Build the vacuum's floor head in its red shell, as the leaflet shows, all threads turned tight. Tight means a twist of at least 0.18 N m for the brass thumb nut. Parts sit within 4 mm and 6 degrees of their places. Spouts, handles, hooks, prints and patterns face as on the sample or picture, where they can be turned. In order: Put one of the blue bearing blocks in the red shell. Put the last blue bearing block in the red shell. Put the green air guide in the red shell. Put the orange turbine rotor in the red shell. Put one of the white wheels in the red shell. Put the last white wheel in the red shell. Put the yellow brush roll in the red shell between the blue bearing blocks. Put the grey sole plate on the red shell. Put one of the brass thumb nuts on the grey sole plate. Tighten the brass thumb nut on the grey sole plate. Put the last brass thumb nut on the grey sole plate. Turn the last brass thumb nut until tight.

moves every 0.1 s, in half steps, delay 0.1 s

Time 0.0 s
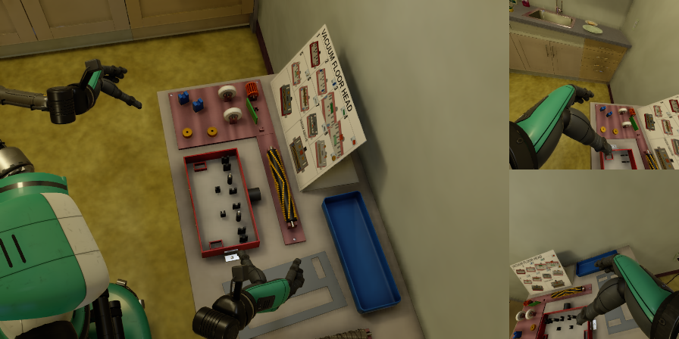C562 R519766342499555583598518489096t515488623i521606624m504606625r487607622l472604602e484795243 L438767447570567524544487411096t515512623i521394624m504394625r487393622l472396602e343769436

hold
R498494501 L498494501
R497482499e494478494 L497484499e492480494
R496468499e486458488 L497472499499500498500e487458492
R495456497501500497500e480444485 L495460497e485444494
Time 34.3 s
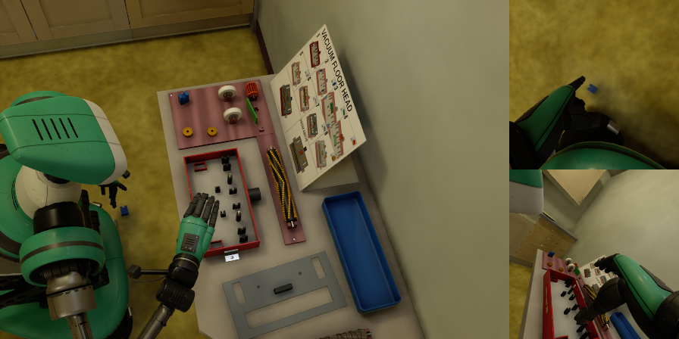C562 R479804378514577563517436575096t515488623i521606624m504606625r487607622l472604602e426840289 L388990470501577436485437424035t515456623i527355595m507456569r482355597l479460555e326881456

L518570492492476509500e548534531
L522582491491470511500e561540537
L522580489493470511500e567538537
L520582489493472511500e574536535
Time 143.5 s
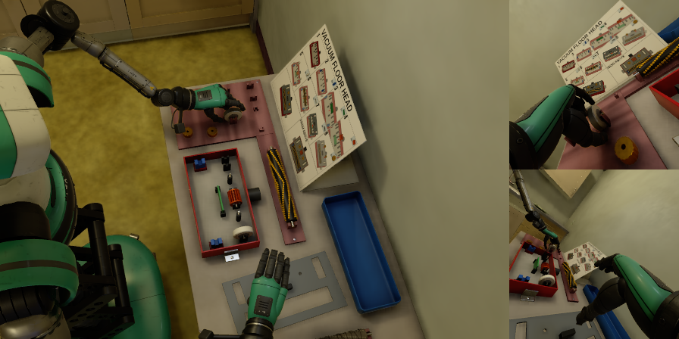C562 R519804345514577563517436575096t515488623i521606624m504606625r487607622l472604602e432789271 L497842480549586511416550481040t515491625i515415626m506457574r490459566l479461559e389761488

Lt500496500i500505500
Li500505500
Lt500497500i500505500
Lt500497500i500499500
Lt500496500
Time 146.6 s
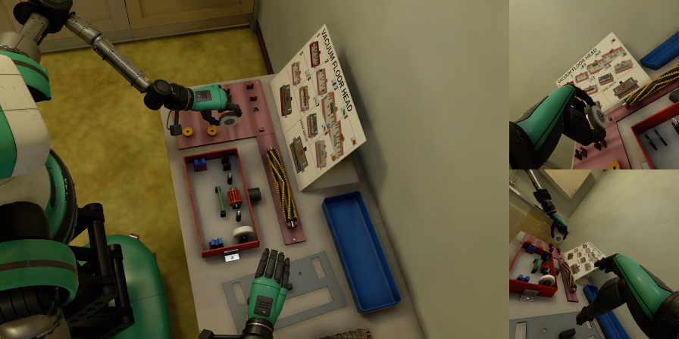C562 R519804345514577563517436575096t515488623i521606624m504606625r487607622l472604602e432789271 L495815456538592509410540480032t515486625i515422625m506455562r489458556l478458551e388749492

L497534419498500507500
L497550438499500509500e546532481
L500558468499500509500e535524484
L501552491498500507500
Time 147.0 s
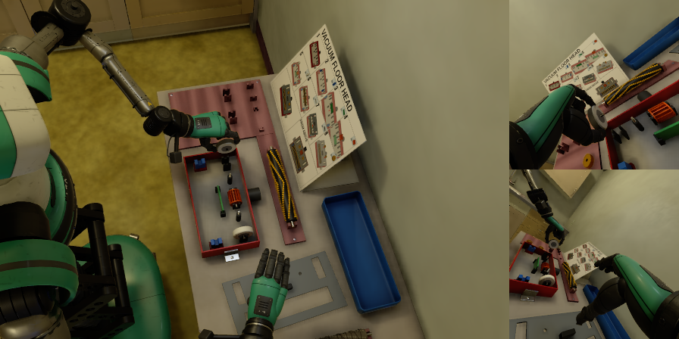C562 R519804345514577563517436575096t515488623i521606624m504606625r487607622l472604602e432789271 L494824440533594508408534480032t515486625i515422625m506455562r489458556l478458551e398756488

L499540498499500504500
L500522500499500503500
L500510500
hold
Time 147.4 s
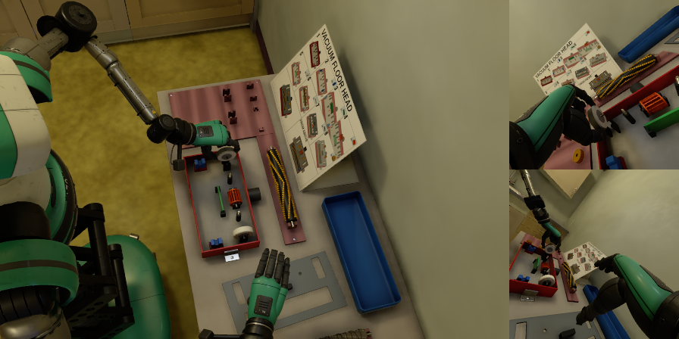C562 R519804345514577563517436575096t515488623i521606624m504606625r487607622l472604602e432789271 L494831440530595507407531479032t515486625i515422625m506455562r489458556l478458551e400760486

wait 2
L500500500
L501502502
L500506500
L500506500
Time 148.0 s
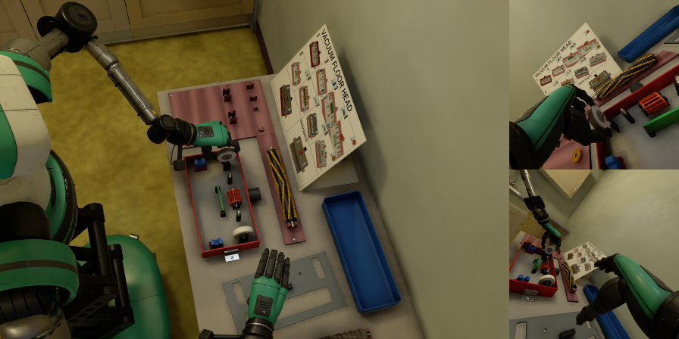C562 R519804345514577563517436575096t515488623i521606624m504606625r487607622l472604602e432789271 L494832440530595507407531479032t515486625i515422625m506455562r489458556l478458551e401760486

L500510500
L500514500
L500518500
L500520500
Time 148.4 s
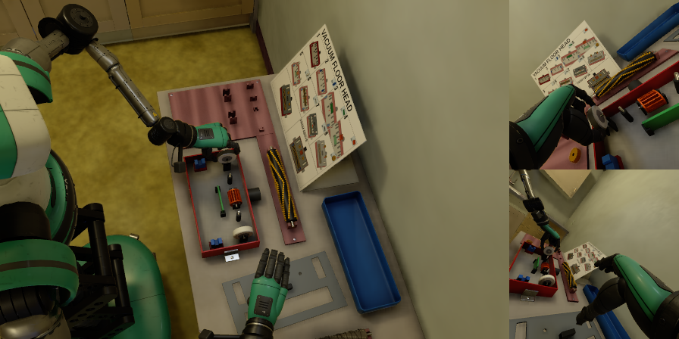C562 R519804345514577563517436575096t515488623i521606624m504606625r487607622l472604602e432789271 L494835440530595507407531479032t515486625i515422625m506455562r489458556l478458551e401761486

L500520500
L500518500
L500516500
L500514500
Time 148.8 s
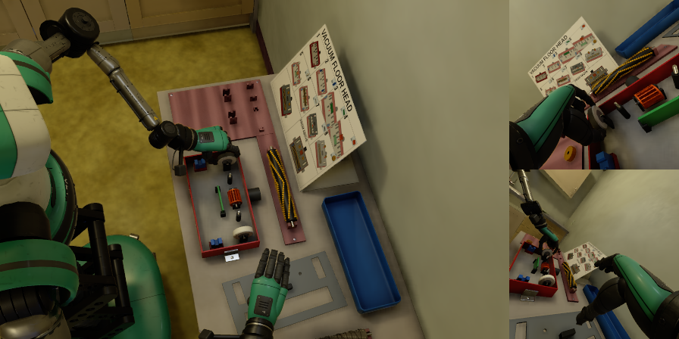C562 R519804345514577563517436575096t515488623i521606624m504606625r487607622l472604602e432789271 L494839440530595507407531479032t515486625i515422625m506455562r489458556l478458551e401763485

L500510500
L500508500
hold
L500502500
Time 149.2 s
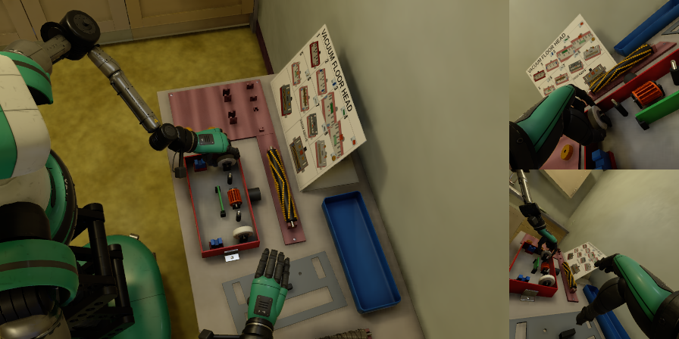C562 R519804345514577563517436575096t515488623i521606624m504606625r487607622l472604602e432789271 L494841440530595507407531479032t515486625i515422625m506455562r489458556l478458551e402764484

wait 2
Lt501491499i501508499
Lt500497500i500503500
Lt500501500i500499500
Lt500501500i500499500
Lt500502500i500498500
Lt500502500i500498500
Lt500504500i500496500
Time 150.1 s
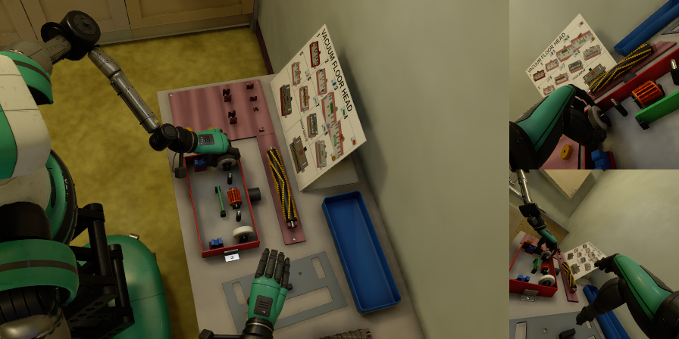C562 R519804345514577563517436575096t515488623i521606624m504606625r487607622l472604602e432789271 L494841440530595507407531479036t515488625i515420625m506455562r489458556l478458551e402765484

Lt500503500m500500501r500500501l500500501
Lt500501500m500501505r500500503l501502503
Lm500502507r500501504l501502506
Lm500502507r500502507l500501503
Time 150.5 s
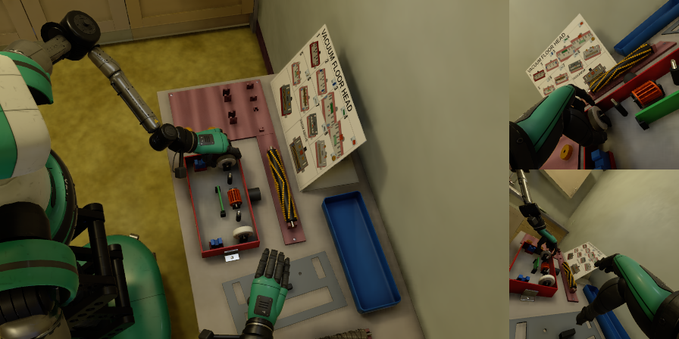C562 R519804345514577563517436575096t515488623i521606624m504606625r487607622l472604602e432789271 L494841440530595507407531479040t515491625i515417625m506456565r490458558l478459553e402765484

Lm500500506r500500504l501502503
Lm500500505r500500503l501502503
Lr500500502l501501503
Lm500500502r500500502
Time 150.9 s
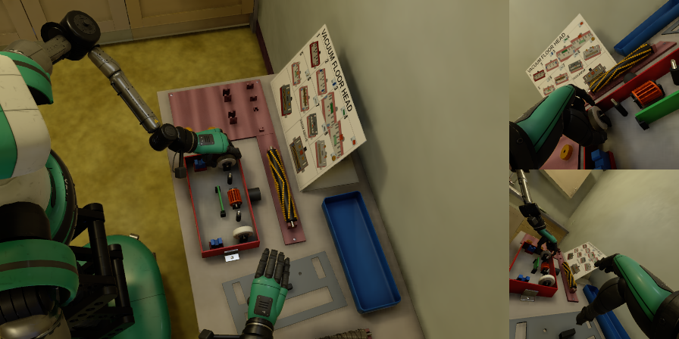C562 R519804345514577563517436575096t515488623i521606624m504606625r487607622l472604602e432789271 L494841440530595507407531479039t515490625i515417625m506457573r490459563l479461557e402765484

L500496500r500500502l500500501
L500476500l500500501e500484506
L500450500r500501501e496474512
L500428500501500491500e488474514
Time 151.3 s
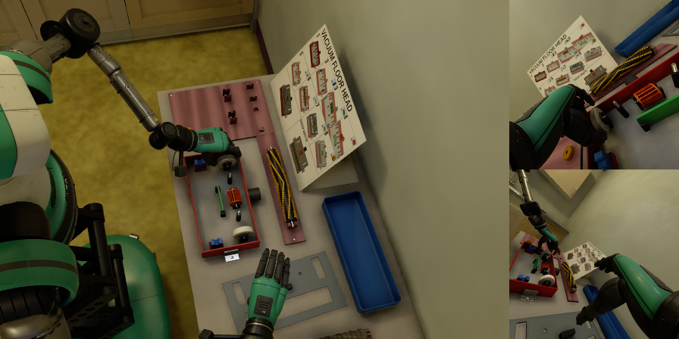C562 R519804345514577563517436575096t515488623i521606624m504606625r487607622l472604602e432789271 L494838440530595507407531479039t515490625i515417625m506457574r490459565l478461559e402763484

L504420494502500480500e485482513
L526428483504500473500e503498501
L550444473503500470500e525514486
L566466464501500472500e544524473
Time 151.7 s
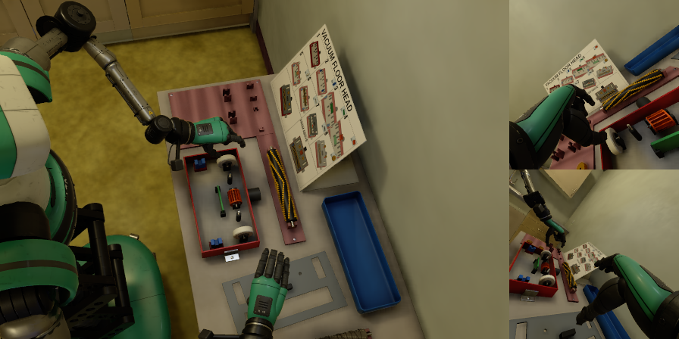C562 R519804345514577563517436575096t515488623i521606624m504606625r487607622l472604602e432789271 L499822438544589509413545480039t515490625i515417625m506457574r490460566l478461559e400760487

L573484459499500479500
L579494457497500490500
L579502459496500499500
L579512459497500509500
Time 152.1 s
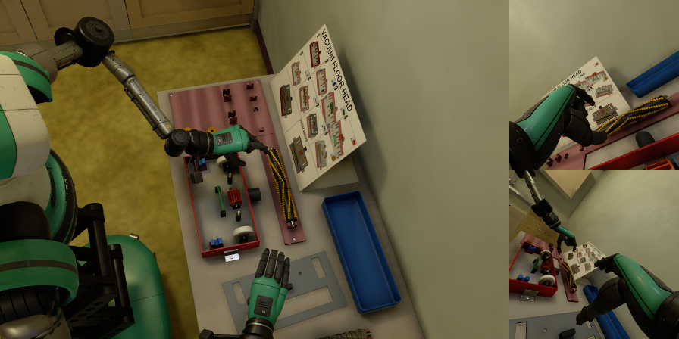C562 R519804345514577562517436575096t515488623i521606624m504606625r487607622l472604602e432789271 L516819429554584508419554480039t515490625i515417625m506457574r490460566l478461559e411765480

L574524461497500518500e572502449
L552538472497502528500
L531548486499502534500
L515542493500500532500
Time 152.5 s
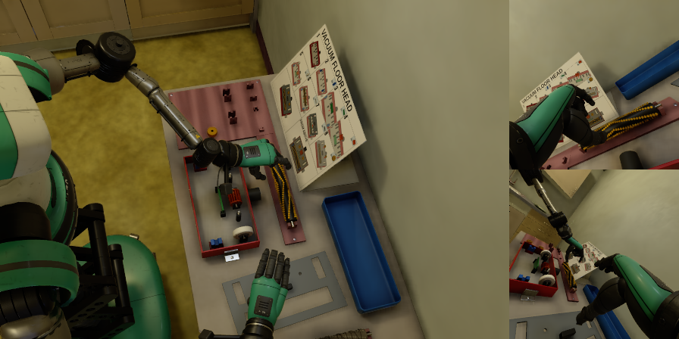C562 R519804345514577563517436575096t515488623i521606624m504606625r487607622l472604602e432789271 L529826423540591506411540479039t515490625i515417625m506457574r490460566l478461559e425766469

L505530496498500526500
L500514500499500515500
hold
L500500500501500502500
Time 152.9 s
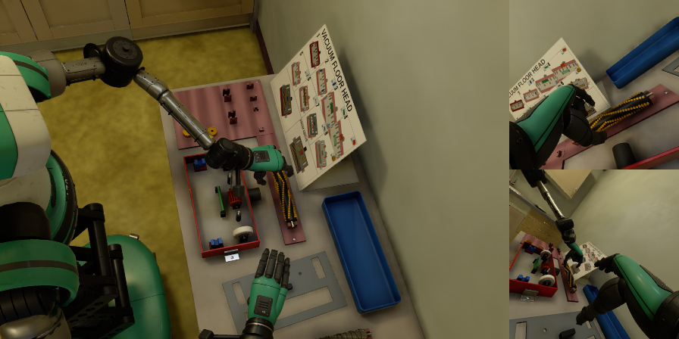C562 R519804345514577563517436575096t515488623i521606624m504606625r487607622l472604602e432789271 L530832422526596506406526478039t515490625i515417625m506457574r490460566l478461559e430765465

hold
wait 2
Lt500502500i501496500m500500504
Lt500509501i503489501m499495523
Lt500516500i506482500m498471544
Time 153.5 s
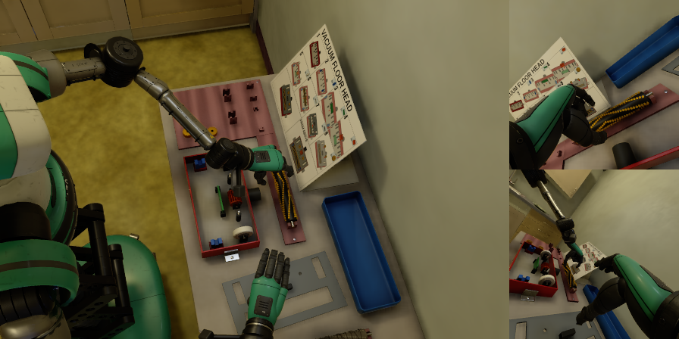C562 R519804345514577563517436575096t515488623i521606624m504606625r487607622l472604602e432789271 L530832422525597506406526479041t515491625i516415625m506457576r490460566l478461559e431765465

Lt500519498i506483499m499446545
Li506489498m500447528
Lm503462508
Lm502483500
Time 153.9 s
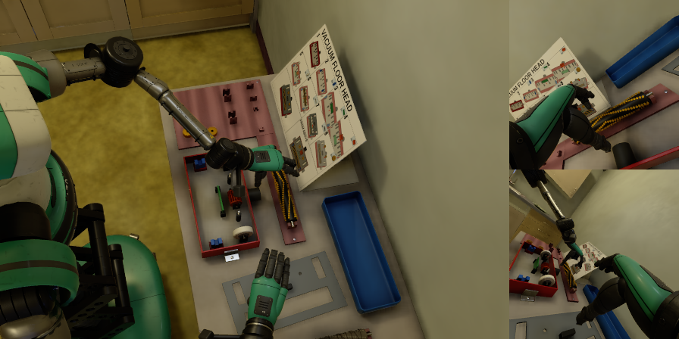C562 R519804345514577563517436575096t515488623i521606624m504606625r487607622l472604602e432789271 L530832422525597506406526479091t515510624i522396625m505411625r490460566l478461559e431765465

hold
Lt500498501i500502501m500503500
L504502505t500493501i500508500m500511500
L509508508500502500500t500489501i500511500m500512500
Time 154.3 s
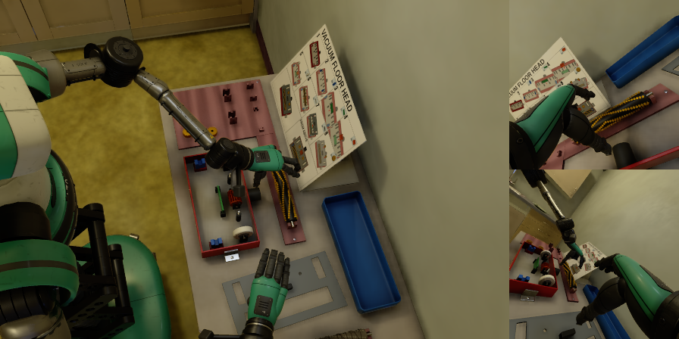C562 R519804345514577563517436575096t515488623i521606624m504606625r487607622l472604602e432789271 L530832422525597506406526479096t515512623i524397625m506395625r490460566l478461559e431765465

L508510504t501487501i500510500m500512500
L504508501i500510500m500512500
L503506501i500512500m500512500
L502508499t500497498i500510500m500512500
